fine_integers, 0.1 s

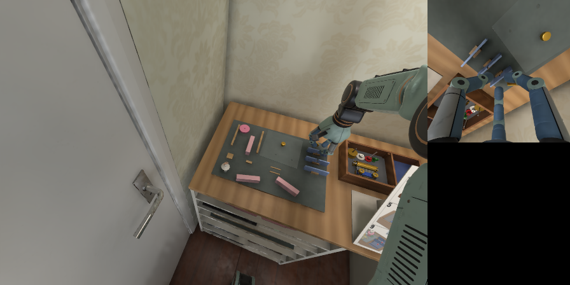R 565 7 90, 3 -1 -100, 95 30 3, 24, tips 0 -20 147, 17 10 146, -17 10 147. Base. Camera 40 236 698, 54 20 -82, 36 -93 0
56530,694,9030,18394,25094,241,2357,0,-1994,14663,1713,972,14627,-1684,1023,14678,0,0,0

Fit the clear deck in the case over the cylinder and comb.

57228,6468,8873,14050,27682,306,2374,0,-1913,14686,1726,948,14622,-1713,1030,14682,8,7,3
